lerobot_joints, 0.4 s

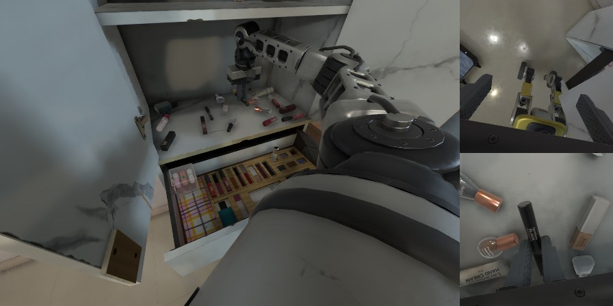R joints 78 75 -67 72 -102 93 22, 451 -565 1017, 11 -10 -99, 45 89 -4, 14. L joints 139 36 -102 89 -50 107 -120, 386 165 1270, 0 -2 -100, 9 -100 2, 110. Torso joints 438. Base. Head -50 45. Camera 93 -62 1314, 45 -54 -71, -77 -64 0
{"right_j1.pos": 77.9, "right_j2.pos": 74.7, "right_j3.pos": -67.4, "right_j4.pos": 72.0, "right_j5.pos": -102.0, "right_j6.pos": 92.7, "right_j7.pos": 22.4, "right_grip.pos": 13, "left_j1.pos": 138.8, "left_j2.pos": 36.3, "left_j3.pos": -101.9, "left_j4.pos": 89.3, "left_j5.pos": -49.9, "left_j6.pos": 107.0, "left_j7.pos": -119.6, "left_grip.pos": 100, "t1.pos": 438.0, "forward.pos": 0.0, "left.pos": 0.0, "turn_left.pos": 0.0, "pan.pos": -50.1, "tilt.pos": 45.0}

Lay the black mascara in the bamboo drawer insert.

{"right_j1.pos": 73.3, "right_j2.pos": 92.8, "right_j3.pos": -68.0, "right_j4.pos": 99.6, "right_j5.pos": -100.6, "right_j6.pos": 98.3, "right_j7.pos": 52.7, "right_grip.pos": 9, "left_j1.pos": 138.8, "left_j2.pos": 36.3, "left_j3.pos": -101.9, "left_j4.pos": 89.4, "left_j5.pos": -49.9, "left_j6.pos": 107.0, "left_j7.pos": -119.5, "left_grip.pos": 100, "t1.pos": 438.0, "forward.pos": -0.2, "left.pos": 0.0, "turn_left.pos": 0.0, "pan.pos": -50.0, "tilt.pos": 45.0}
